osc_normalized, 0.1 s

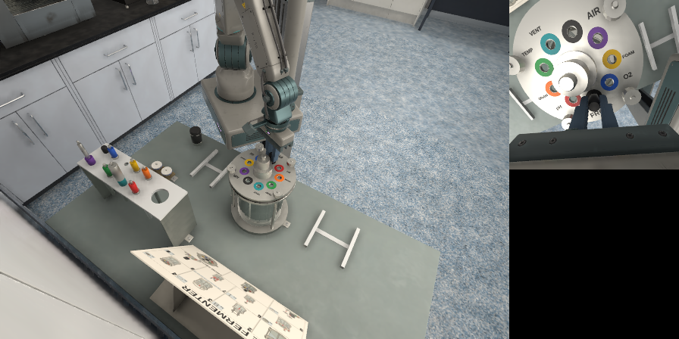R 71 371 247, 1 0 -100, 24 -97 0, 17. Base. Camera 343 852 840, -26 -58 -77, -93 38 3

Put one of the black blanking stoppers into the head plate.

[0.000, 0.000, -0.016, 0.000, 0.000, 0.000, 1.00, 0.000, 0.000, 0.000]
